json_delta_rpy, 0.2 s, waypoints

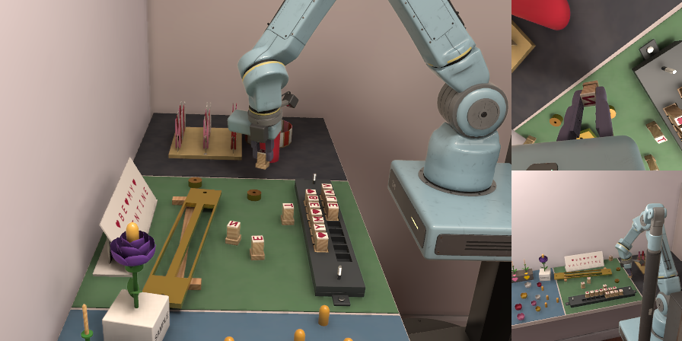R 489 35 66, -10 -23 -97, -90 43 -1, 18. Camera 559 1169 540, -4 -91 -41, -100 2 4

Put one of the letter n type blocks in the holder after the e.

{"arm": {"position": {"x": -16.3, "y": 27.6, "z": 22.1}, "rotation": {"roll": 0.1, "pitch": 0.2, "yaw": 3.8}, "grip": 0.15}}
